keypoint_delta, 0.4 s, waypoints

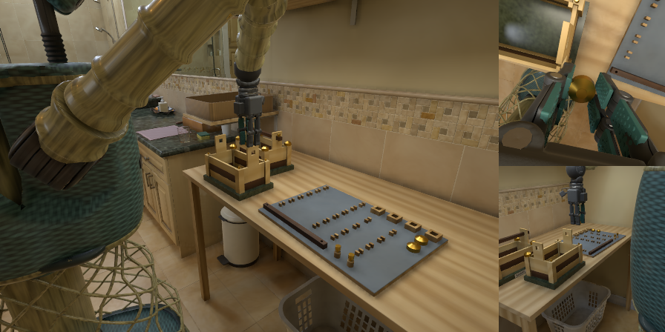R -6 262 919, 0 100 0, 60 -1 -80, 29. Base. Camera 491, -1 36 93, 100 3 0

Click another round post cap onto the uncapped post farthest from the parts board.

R401487606514500478481501524 B500500500
